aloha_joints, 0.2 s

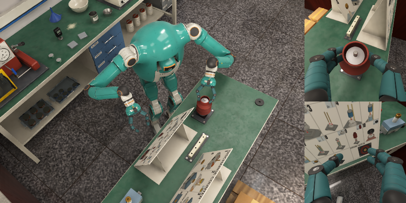R joints 20 71 21 133 -122 77 -56, 494 -366 195, 76 7 -65, 10 -100 1, 59, tips 0 -39 145, 12 38 147, -12 37 146. L joints 59 45 -21 130 53 -85 113, 498 68 163, 53 -51 -68, -70 -72 0, 52, tips 0 36 145, 12 -33 146, -12 -34 147. Torso joints 425. Base. Camera 1240 -557 1531, -54 20 -82, 45 89 -8
[1.022, 0.780, -0.364, 2.272, 0.924, -1.481, 1.974, 0.42, 0.000, 0.036, 0.145, 0.012, -0.033, 0.146, -0.012, -0.034, 0.147, 0.341, 1.240, 0.370, 2.322, -2.128, 1.337, -0.975, 0.47, 0.000, -0.039, 0.145, 0.012, 0.038, 0.147, -0.012, 0.037, 0.146, 0.425, 0.000, 0.000, 0.000]

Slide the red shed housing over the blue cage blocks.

[0.991, 0.776, -0.376, 2.270, 0.898, -1.456, 1.961, 0.30, 0.000, 0.019, 0.142, 0.012, -0.020, 0.144, -0.012, -0.020, 0.144, 0.341, 1.240, 0.370, 2.322, -2.128, 1.337, -0.974, 0.47, 0.000, -0.039, 0.145, 0.012, 0.038, 0.147, -0.012, 0.038, 0.146, 0.425, 0.000, 0.000, 0.000]
